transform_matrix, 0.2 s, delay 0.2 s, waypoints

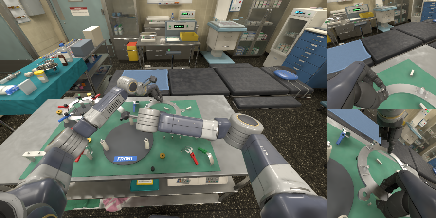R 492 50 125, 6 -3 -100, 98 -20 7, 0, tips 15 43 122, 25 53 123, 6 49 121, -10 43 56, -22 42 51. L 671 51 159, 1 -52 -86, -99 9 -6, 0, tips 16 -39 124, 16 -56 126, 7 -45 63, -10 -43 56, -22 -42 51. Base. Camera 118 3 605, 73 4 -68, 6 -100 0
right matrix: 0.203 0.977 0.061 0.492 0.979 -0.202 -0.026 0.050 -0.013 0.065 -0.998 0.125; gripper: 0.000; thumb: 0.015 0.043 0.122; index: 0.025 0.053 0.123; middle: 0.006 0.049 0.121; ring: -0.010 0.043 0.056; little: -0.022 0.042 0.051
left matrix: -0.105 -0.994 0.007 0.671 -0.852 0.086 -0.516 0.051 0.512 -0.061 -0.857 0.159; gripper: 0.000; thumb: 0.016 -0.039 0.124; index: 0.016 -0.056 0.126; middle: 0.007 -0.045 0.063; ring: -0.010 -0.043 0.056; little: -0.022 -0.042 0.051
base: 0.000 0.000 0.000

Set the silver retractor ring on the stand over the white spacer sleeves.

right matrix: 0.199 0.978 0.056 0.493 0.980 -0.197 -0.029 0.051 -0.017 0.061 -0.998 0.127; thumb: 0.015 0.060 0.115; index: 0.021 0.042 0.119; middle: 0.005 0.044 0.118; little: -0.021 0.042 0.051
left matrix: -0.104 -0.995 0.006 0.670 -0.849 0.085 -0.521 0.051 0.518 -0.059 -0.853 0.160; thumb: 0.019 -0.064 0.112; index: 0.022 -0.028 0.112; ring: -0.010 -0.042 0.056; little: -0.021 -0.041 0.051
base: -0.029 0.102 -0.116
